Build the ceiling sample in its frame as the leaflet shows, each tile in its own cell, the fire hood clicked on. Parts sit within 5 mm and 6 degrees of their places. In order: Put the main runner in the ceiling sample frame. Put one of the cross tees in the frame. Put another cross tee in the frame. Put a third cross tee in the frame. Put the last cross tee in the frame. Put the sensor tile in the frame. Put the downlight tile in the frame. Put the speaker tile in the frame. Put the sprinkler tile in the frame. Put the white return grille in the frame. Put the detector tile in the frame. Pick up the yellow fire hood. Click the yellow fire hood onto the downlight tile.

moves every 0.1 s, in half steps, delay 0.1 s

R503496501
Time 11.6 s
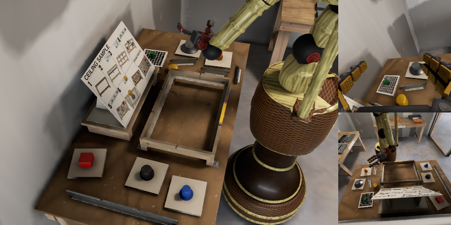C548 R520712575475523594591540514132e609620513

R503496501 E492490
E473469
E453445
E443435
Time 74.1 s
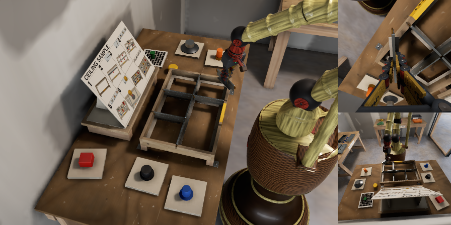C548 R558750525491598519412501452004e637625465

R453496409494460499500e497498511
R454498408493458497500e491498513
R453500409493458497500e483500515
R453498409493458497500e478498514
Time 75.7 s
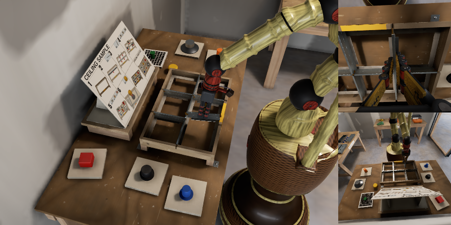C548 R529753474489599503473500404004e623625470

hold
R502498503
hold
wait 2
R506498501498498501500
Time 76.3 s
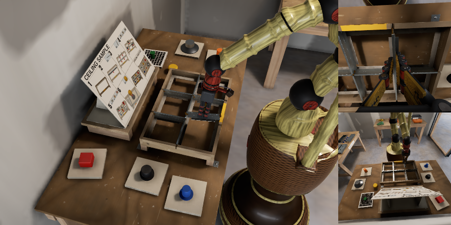C548 R529753474489599503473500404004e623625470

R506502501
R506508501
R503512501498500501500
R503520501
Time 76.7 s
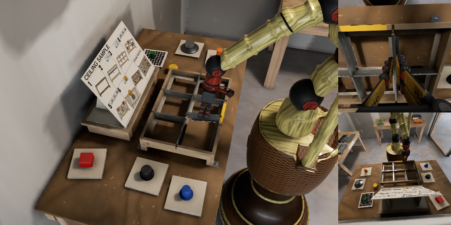C548 R529755474489599502474499403004e623625470

R503526501
R503526501
R501518502
R501510502
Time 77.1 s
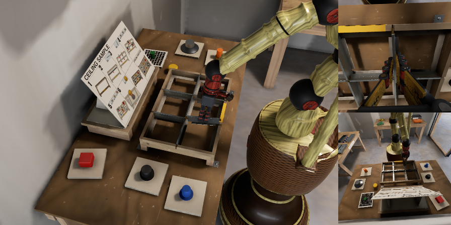C548 R529760474489599502474499403004e620626470

R501504502
R498502501
R494500501500500504500
R497506502503498512500
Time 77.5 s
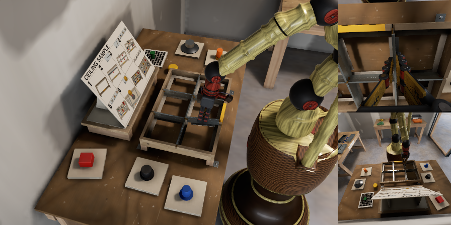C548 R529762474488599502474499404004e618627470

R503512501506498520500
R507514500507500522500
R507514500504500518500
R507512500
